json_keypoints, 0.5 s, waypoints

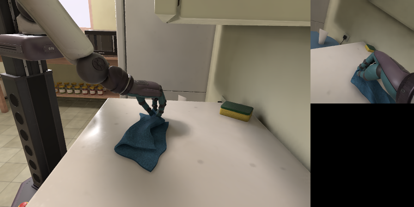R 561 14 879, 15 33 -93, 63 70 35, 3, tips 16 34 126, 23 50 126, 4 53 127, -13 47 122, -28 49 109. Camera 814 -469 1135, -42 82 -39, 88 47 3
{"arm": {"points": [542.8, -25.4, 990.6, 553.6, 5.9, 874.7, 568.0, 21.8, 882.6], "thumb": [16.2, 33.7, 126.2], "index": [22.6, 50.2, 125.5], "middle": [3.9, 53.0, 126.9], "ring": [-12.5, 47.5, 121.9], "little": [-28.0, 48.7, 109.2]}}

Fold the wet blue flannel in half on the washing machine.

{"arm": {"points": [542.6, -27.0, 989.0, 541.1, -9.4, 866.4, 580.0, 33.5, 887.5], "thumb": [15.3, 18.6, 124.3], "index": [20.6, 76.2, 125.7], "middle": [3.9, 75.2, 124.8], "ring": [-12.6, 70.6, 121.6], "little": [-27.9, 72.6, 110.1]}}
